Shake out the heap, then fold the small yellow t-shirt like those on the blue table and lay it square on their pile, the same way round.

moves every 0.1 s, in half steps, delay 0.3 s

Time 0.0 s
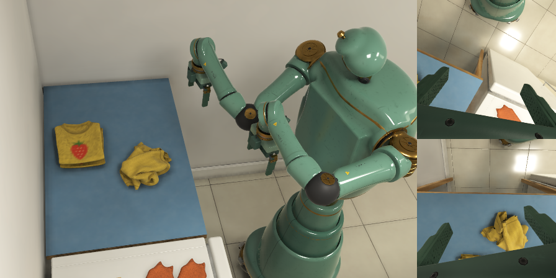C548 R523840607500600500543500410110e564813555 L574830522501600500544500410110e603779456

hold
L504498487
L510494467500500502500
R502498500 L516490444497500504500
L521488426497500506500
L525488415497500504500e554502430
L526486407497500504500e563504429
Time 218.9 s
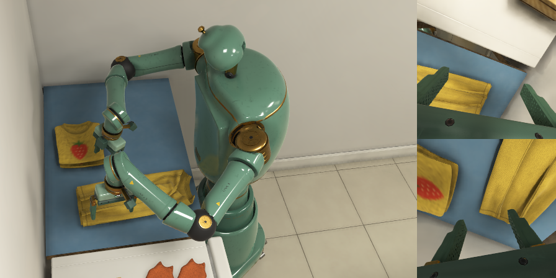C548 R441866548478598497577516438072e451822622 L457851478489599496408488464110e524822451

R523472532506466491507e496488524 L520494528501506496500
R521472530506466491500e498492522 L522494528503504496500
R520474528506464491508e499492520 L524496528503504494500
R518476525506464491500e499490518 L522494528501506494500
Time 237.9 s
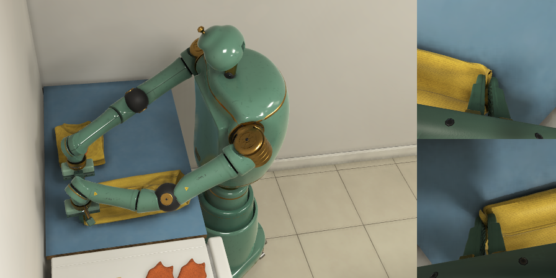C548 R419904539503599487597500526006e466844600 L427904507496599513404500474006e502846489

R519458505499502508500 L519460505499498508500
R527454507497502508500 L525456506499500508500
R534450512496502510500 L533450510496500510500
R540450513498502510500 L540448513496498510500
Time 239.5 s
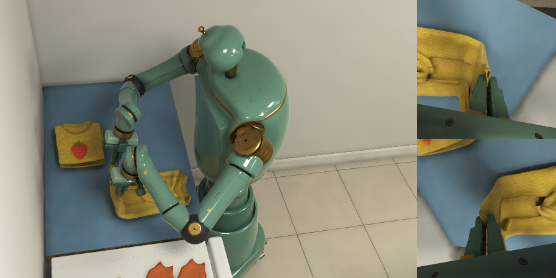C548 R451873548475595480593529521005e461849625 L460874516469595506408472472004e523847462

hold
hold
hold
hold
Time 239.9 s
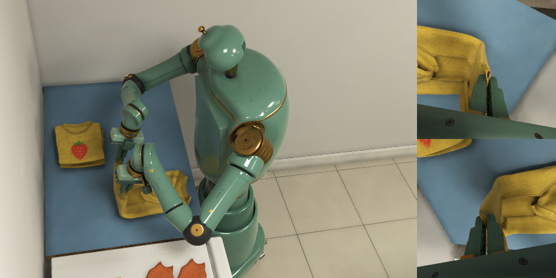C548 R453873548474594480593530520005e461849625 L461873516467594505409470471004e524846462

hold
R498500500 L498500500
R496500499 L496500499 B498501499
R494500499 L494498499 B496501499
R494498497500498502500 L494498497 B495502498
R490498496 L490498496498498502500 B494502498
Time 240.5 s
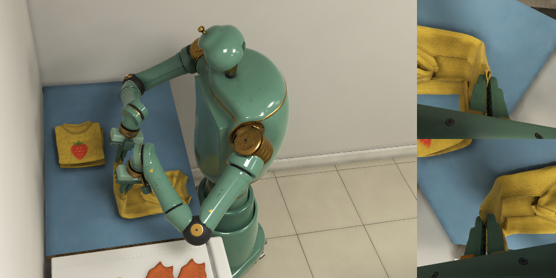C548 R453873548474594480593530520005e462849625 L461873516467594505409470471004e524846462

R485500495 L487500496 B493503497
R482498497 L484498497 B491503497
R483498495500498500500 L485498495500498500500 B490504496
R481498495 L483498495e494506509 B489504496
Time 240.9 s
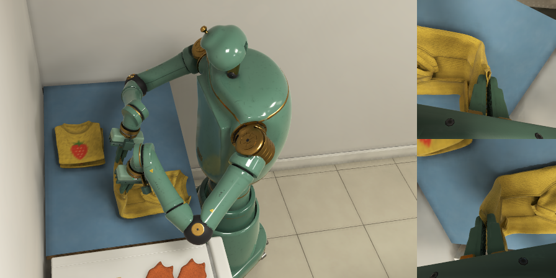C548 R453873548474594480593531521005e465850625 L461873516467594505409470471004e525846463

R477498494 L479498494500498502500 B488504495
R475498494498498502500 L477500494500498502500 B487505495
R475498494 L477498494 B486505495
R475500492500498500500 L477498492500498500500 B486505494
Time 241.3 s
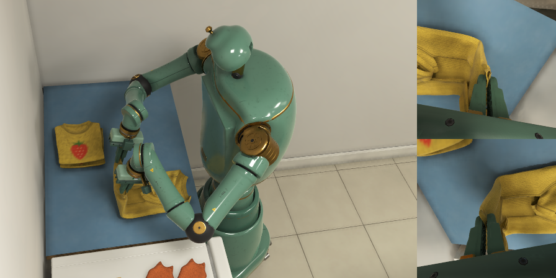C548 R453873548474594480593530521005e470849625 L461873516467594505409470471004e527847465

R471498493500498500500 L475498494500496500500 B485506494
R469498493500498502500 L473500493 B485506494
R471498491500498502500 L473500491500498502500 B484506494
R471498491500498502500 L473498493500498502500 B484506494
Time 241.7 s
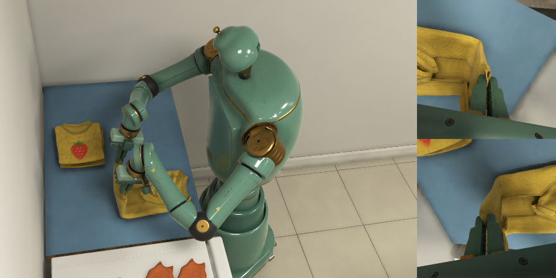C548 R453873548474594480593530520005e478849625 L461873516467594505409470471004e529846467

R469500493500498500500e500502486 L473498493 B484506494
R469498493500498500500 L473498491500496502500 B484506494
R469498491498496502500 L473500491 B484506494
R471496491 L473498493 B484506494
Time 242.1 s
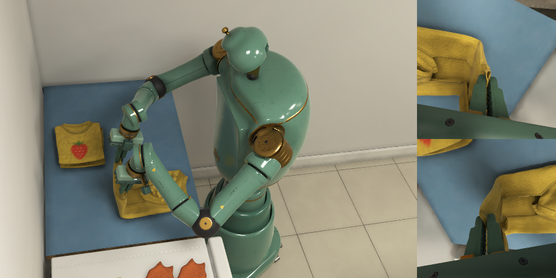C548 R453873548474594480593531521005e485848623 L461873516467594505409470471004e531846469

R471498493500498502500 L475498494500498500500 B484506494
R473500493 L475498494500496500500 B485506494
R475500494500498500500 L475498494 B486505494
R475498494 L477498494500498502500 B487505495
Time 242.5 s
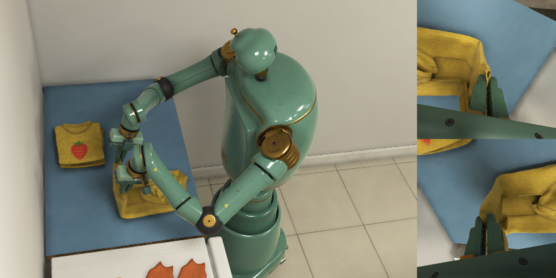C548 R453873548474594479593531521005e493847621 L461873516467594505409470471004e534845472

R477498494 L481498495500498502500 B487505495
R479498492500498502500 L483500495 B488504495
R481498495 L483500495500498500500 B489504496
R482498497 L482498497 B491503497
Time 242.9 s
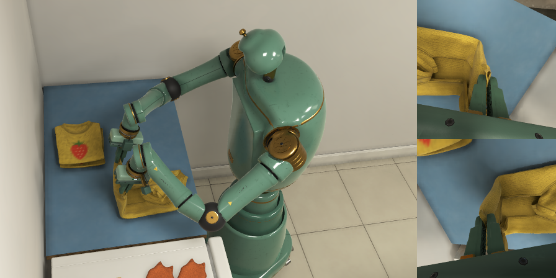C548 R453873548474594480593530520005e499845619 L461873516467594505409470471004e536844474

R484500497 L487498496 B492503497
R486498498500498500500 L489498496 B493503497
R490498496 L492498499500498502500 B494502498
R494498497 L494498499 B496501499
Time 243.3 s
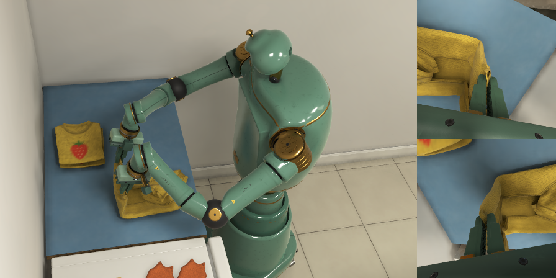C548 R453873548474594480593531520005e503843618 L461873516467594505409470471004e538843476

R496500499 L496500499 B498501499
hold
hold
hold
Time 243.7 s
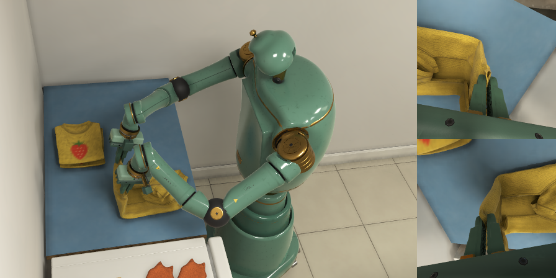C548 R453873548474594480593530521005e505842617 L461873516467594505409469471004e539843477

hold
R515500505499500504500 L515500505499500504500
R531500507499502508500 L531500507499500508500
R545502512497502508500 L545500510499498508500
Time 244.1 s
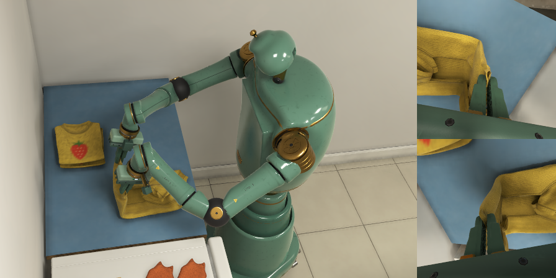C548 R453873548474594480593530521005e505842617 L461873516466594505409469471004e539843477

R553502513497500508500 L553502513497498508500
R558504514499500508500 L556504516497500508500
R560504514499502508500 L560504516497500506500
R558506516497502508500 L560504514499498506500
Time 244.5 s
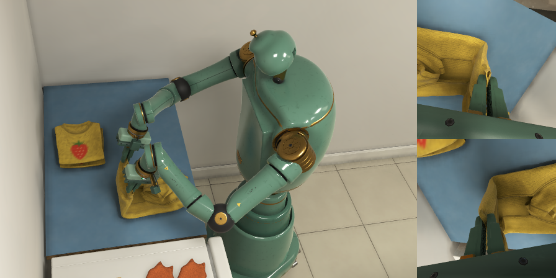C548 R461873550468592478591536519005e507848623 L469873518461592503412464471004e544846472

R556506516497500506500 L557506514499498506500
R555510513499500506500 L553508513499500506500
R551514513499502506500 L551514513497500506500
R549518512499502506500 L548518514497500506500
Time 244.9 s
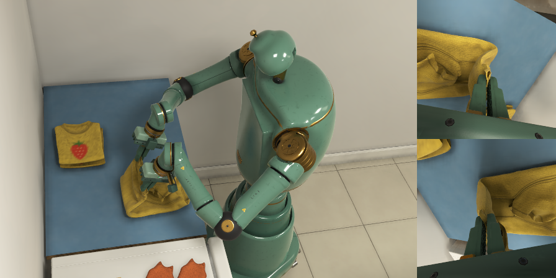C548 R473874553463590476589542518005e510853630 L482874521456590502414459470004e550849467

R546522514499500504500e523528518 L546522514499498506500
R544526514499500504500 L544526514499498506500
R545526512499502506500 L542526513499500506500
R541526511499502506500 L541526511497500506500e528528503
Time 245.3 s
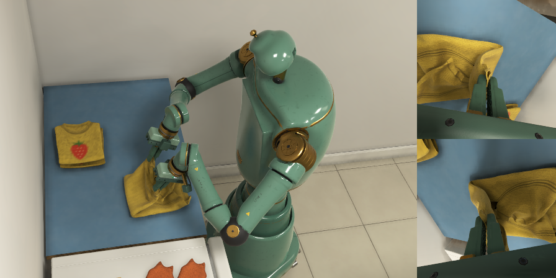C548 R483878556459588476587545517005e514858635 L492878524452588500416454471004e555853465

R535526510499500506500 L537526510
R533528510499500504500 L533528510497500504500
R531526509499500504500 L531528509499500504500
R529526509499500504500 L531528509499500504500
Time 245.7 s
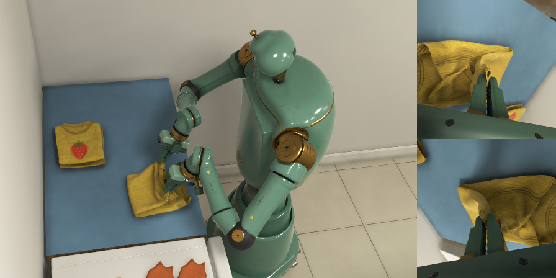C548 R492884558455586475586549516005e519864638 L500884526449586499418451471004e561858465

R527526507 L527526507499500504500
R521522506500502502500 L521522506
R515516505499502504500 L515516505500498502500
R508508503
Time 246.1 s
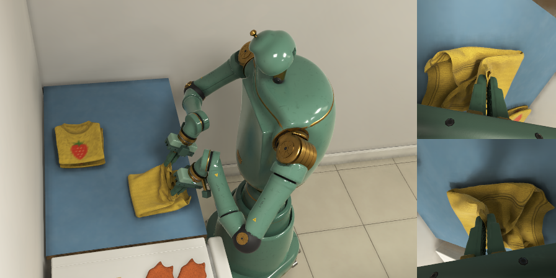C548 R498890560453585475584551516005e523867641 L506890528447585498419449471004e566862465

L504502501500500502500
L502500500
hold
hold
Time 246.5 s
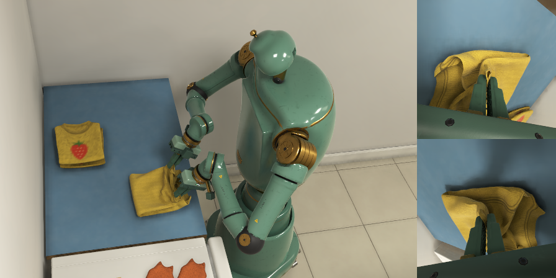C548 R500892560452584475584553515005e525868642 L508892528446584498420448471004e568863465

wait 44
R506506501 L506506501
R512516502 L511516504
R517522505 L517522505498502500500
R521526506 L519526505
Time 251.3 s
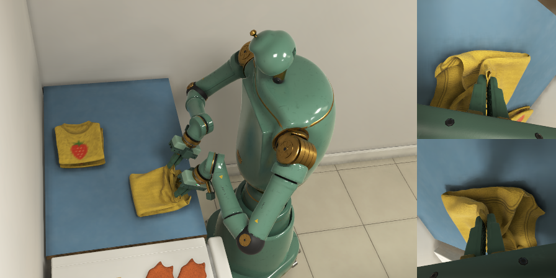C548 R500892560452584475584553515005e525869642 L508892528446584498420448471004e568863465

R521526506498502500500 L519526505
R521526506 L519526505
R515520505 L515520505500502502500
R511514504500500500510 L511514504500502500510
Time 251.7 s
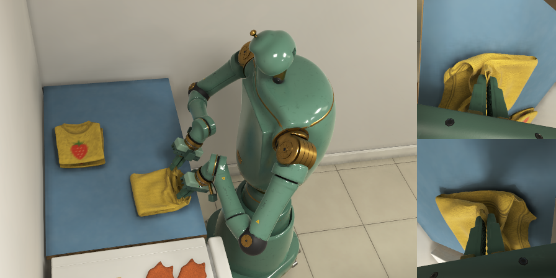C548 R504897561452584475584552515005e528871644 L512897529446584498420448472004e572865466

R506506503500500498505 L506506501500502498506
R504500501501500496510 L502502500501500496506
R502498500501500494500 L500498500501500496500
L502496500503500496500
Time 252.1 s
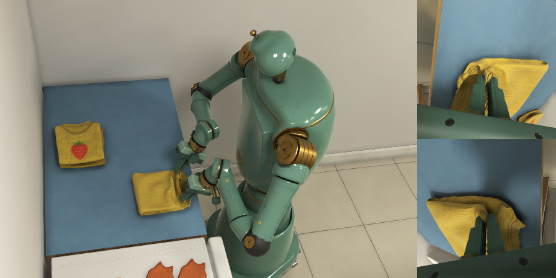C548 R507901562452584475584552514015e530872646 L515901530446584498419448473014e574866465

R502496500503498494500 L502494500503502494500
R502494500503498492508 L502494500502502490509
R504492501502498488500 L504494501502502488500
R504492501503498484509 L506494501504502487509
